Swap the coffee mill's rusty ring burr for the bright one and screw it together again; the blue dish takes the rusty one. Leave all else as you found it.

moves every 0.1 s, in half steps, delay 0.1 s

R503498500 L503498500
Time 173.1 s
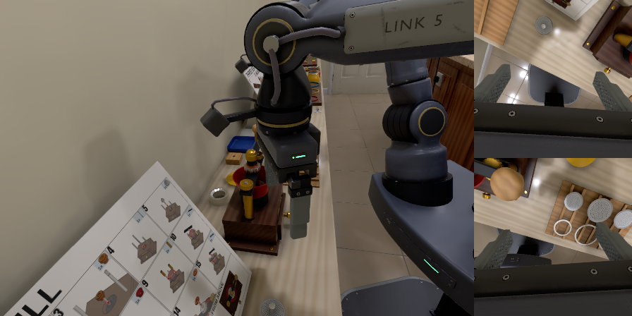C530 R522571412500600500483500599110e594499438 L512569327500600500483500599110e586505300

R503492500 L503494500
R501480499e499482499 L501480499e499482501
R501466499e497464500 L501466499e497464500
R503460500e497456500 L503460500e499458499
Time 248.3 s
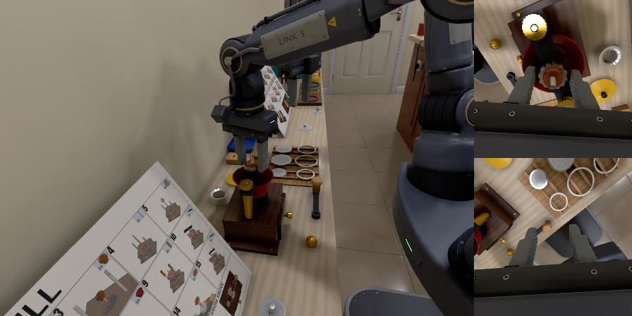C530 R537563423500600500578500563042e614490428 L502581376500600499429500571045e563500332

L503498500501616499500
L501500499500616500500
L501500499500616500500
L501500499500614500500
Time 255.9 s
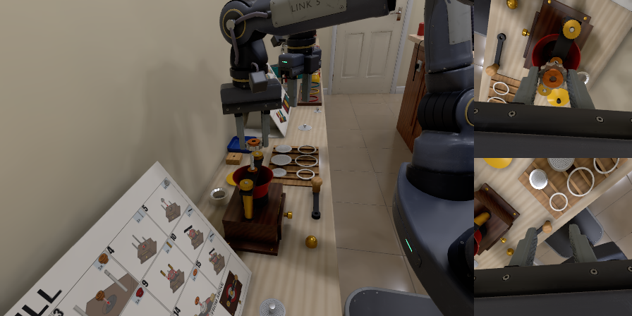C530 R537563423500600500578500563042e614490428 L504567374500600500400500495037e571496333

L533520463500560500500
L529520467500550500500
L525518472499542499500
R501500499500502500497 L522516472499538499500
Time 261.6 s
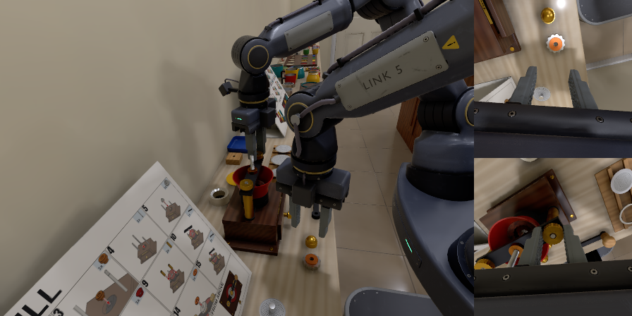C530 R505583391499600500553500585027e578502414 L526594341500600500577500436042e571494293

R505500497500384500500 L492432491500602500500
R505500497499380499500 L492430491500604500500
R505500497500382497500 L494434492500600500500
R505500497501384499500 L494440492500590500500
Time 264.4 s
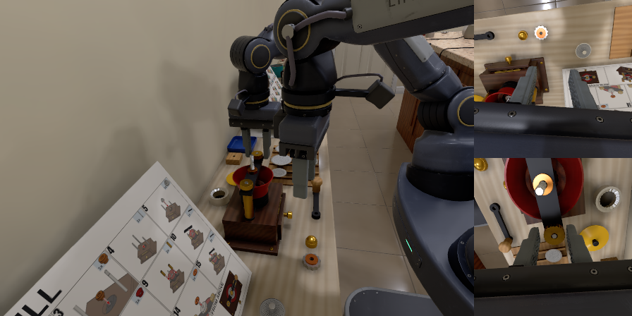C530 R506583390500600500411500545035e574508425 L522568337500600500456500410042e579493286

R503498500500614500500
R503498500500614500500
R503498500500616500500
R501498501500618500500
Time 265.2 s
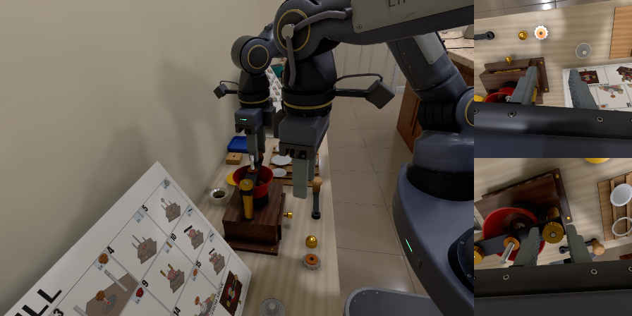C530 R506583390500600500545500589035e578503414 L522568337500600500456500410042e579493286

R503498500500616500500
R501498501500616500500
R503498500500614500500
R501498501500616500500
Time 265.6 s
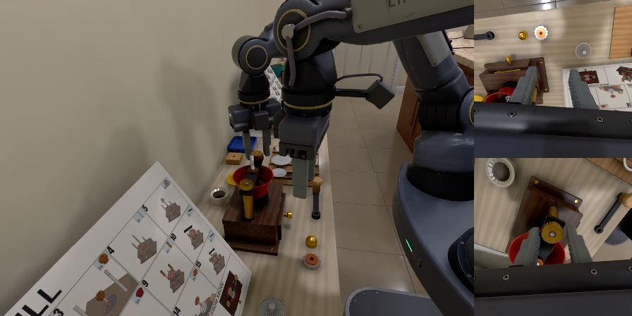C530 R506583390500600500598500517035e579501408 L522568337500600500456500410042e579493286

R501498501500618500500
R503500500501608501483
R503500500501570501500
R503498500500526500500
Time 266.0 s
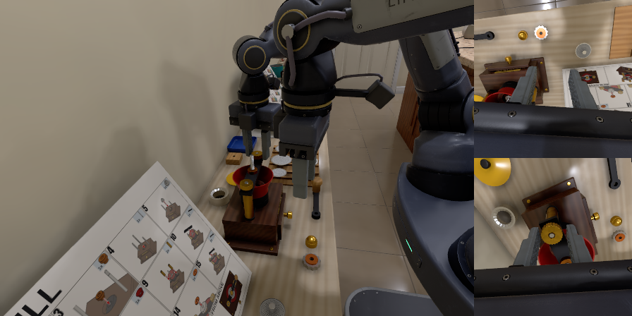C530 R506583390500600500585500448035e580501402 L522568337500600500456500410042e579493286

hold
hold
R504498498
R504498498500492500500
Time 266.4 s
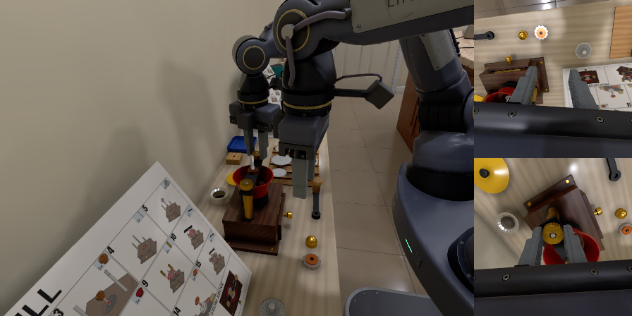C530 R505583391500600500578500438026e580501401 L522568337500600500456500410042e579493286

R504498498500452500500
R504498498500410500500
R504498498500386500500
R504498498499380499500
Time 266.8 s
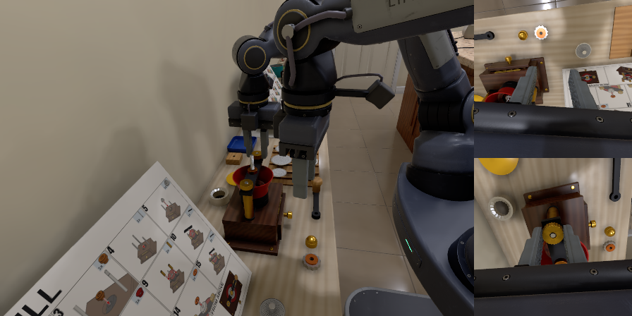C530 R505583391500600501597500474026e580501403 L522568337500600500456500410042e579493286

R504498498499380499500
R504498498499382499500e491508540
R503498500500382500500
R503498500499382499500
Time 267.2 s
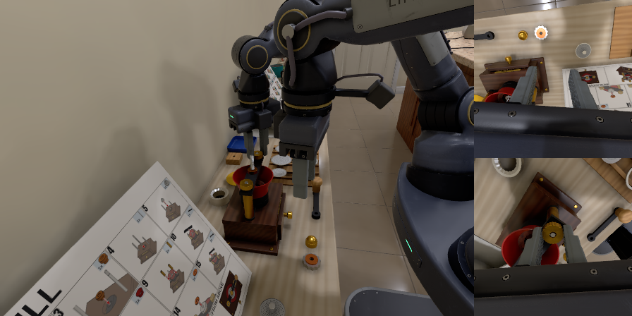C530 R506583390500600501589500546026e578502410 L522568337500600500456500410042e579493286

R503498500499382499500
R503498500500384500500
R501498499500386500500
R501498499500384500500
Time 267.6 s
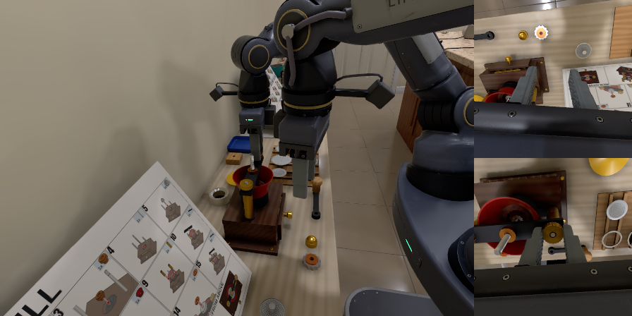C530 R506583391500600500514500599026e577503416 L522568337500600500456500410042e579493286

R503498497500384500500
R503498497500384500500
R503498497499382499500
R503498497499382499500
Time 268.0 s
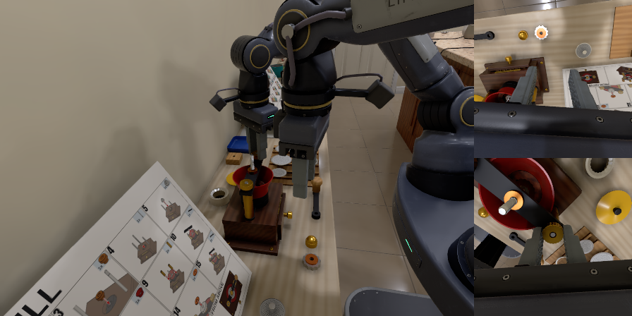C530 R506583391500600500436500577026e576505421 L522568337500600500456500410042e579493286

R503498497499382499500
R504498496499384499500
R504498496499384499500
R504498496499384499500
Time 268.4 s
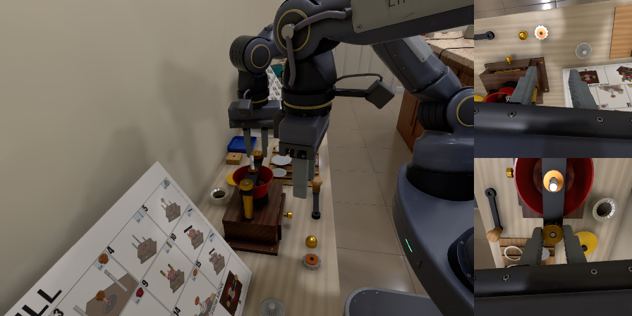C530 R506583391500600501400500504026e574508426 L522568337500600500456500410042e579493286

R504498496499382499500
R504498496499384499500
R505498497499382499500
R505498497499390499510
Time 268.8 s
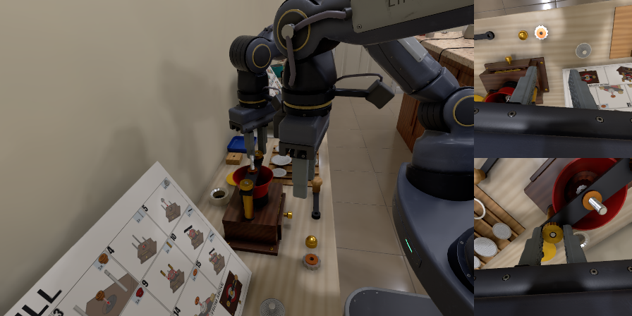C530 R505583391500600501430500429026e572511430 L522568337500600500456500410042e579493286

R505498497499428499509
hold
hold
hold
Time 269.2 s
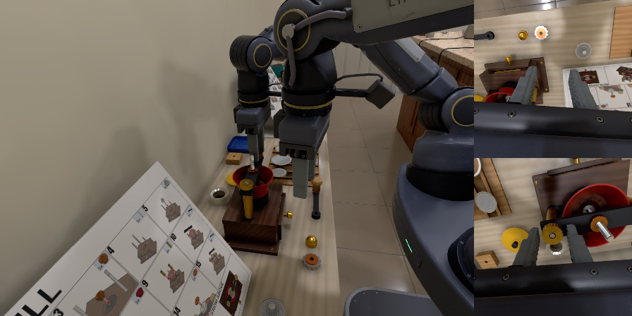C530 R506582390500600500466500406035e571513433 L522568337500600500456500410042e579493286

hold
hold
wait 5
R503498503
hold
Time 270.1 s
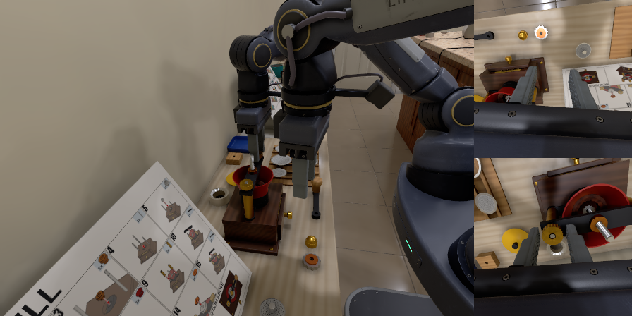C530 R506583390500600500465500406035e571513433 L522568337500600500456500410042e579493286

hold
hold
R501500499500546500500e498500496 L501500501
R501500499500592500500
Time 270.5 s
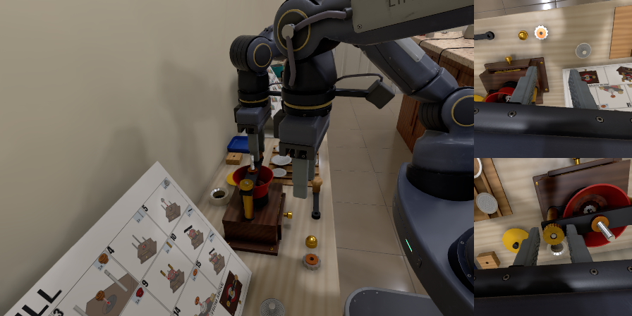C530 R506582391500600500465500406035e571513433 L522568337500600500456500410042e579493286

R501498501500612500500
R503498500500616500500
R503498500500618500500 L503498500
R503498500500618500500
